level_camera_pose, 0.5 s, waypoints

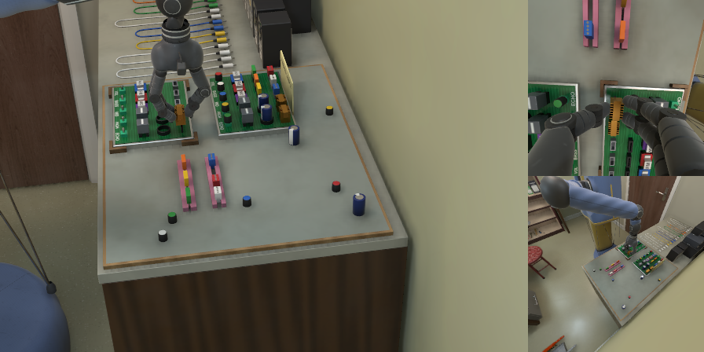R -215 1030 1666, -4 100 -1, -99 -4 -14, 17, tips 0 -19 177, 15 20 178, -15 20 178. Base. Camera 1112, -2 59 81, 100 3 0
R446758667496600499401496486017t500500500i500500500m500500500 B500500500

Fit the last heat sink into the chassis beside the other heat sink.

R446758667495600499401495485002t500512495i500491497m500491497
